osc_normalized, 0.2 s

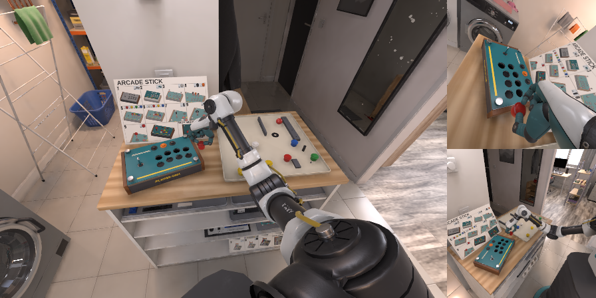R 559 -331 115, 0 1 -100, 82 58 0, 10, tips 18 29 107, 18 63 108, 7 45 63, -10 43 56, -22 42 51. Base. Head -38 42. Camera 71 -56 611, 57 -45 -69, -61 -79 1

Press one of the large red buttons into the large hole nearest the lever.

[0.135, 0.238, 0.003, 0.001, 0.000, -0.030, 1.00, 0.000, 0.000, 0.000, 0.000, 0.000, 0.000, 0.000, 0.000, 0.000, 0.000, 0.000, 0.000, 0.000, 0.000, 0.000, 0.000, 0.000, 0.000, 0.000, 0.000]
